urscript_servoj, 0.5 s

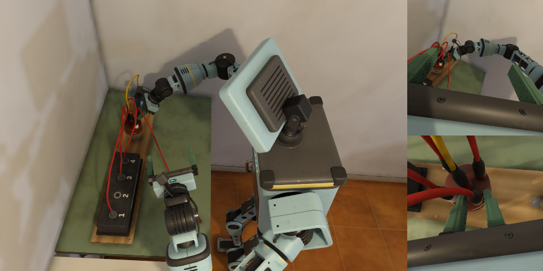R joints 94 62 -98 85 80 -37 10, 608 -407 149, 60 17 -78, 30 -95 2, 26. L joints 72 45 -24 121 -71 53 0, 407 99 534, 21 -97 -7, -95 -22 20, 110. Torso joints 500. Base. Camera 359 615 1266, -5 -63 -77, -100 -2 9
servoj([1.6452, 1.0854, -1.7126, 1.4822, 1.3983, -0.6441, 0.1728]) # right
rq_move(195) # right
servoj([1.2515, 0.7782, -0.4222, 2.1111, -1.2472, 0.9220, 0.0035]) # left
rq_move(0) # left
set_torso([0.500])
set_base([0.000, 0.000, 0.0000])

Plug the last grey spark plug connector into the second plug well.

servoj([1.6793, 1.1238, -1.7519, 1.5378, 1.3949, -0.6422, 0.1962]) # right
servoj([1.2482, 0.7794, -0.4218, 2.1125, -1.2469, 0.9210, 0.0022]) # left
set_base([0.000, 0.000, -0.0001])
